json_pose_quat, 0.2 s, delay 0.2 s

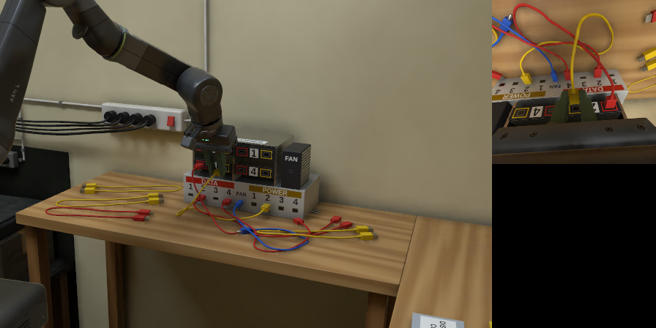R 547 -361 115, 42 -7 -90, 16 99 0, 16. Camera -706 -683 494, 94 19 -27, 20 -98 2
{"arm": {"position": [0.547, -0.361, 0.115], "rotation": [0.217, 0.078, 0.973, -0.017], "gripper": 0.016}}

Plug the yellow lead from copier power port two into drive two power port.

{"arm": {"position": [0.559, -0.361, 0.116], "rotation": [0.222, 0.078, 0.972, -0.019], "gripper": 0.000}}
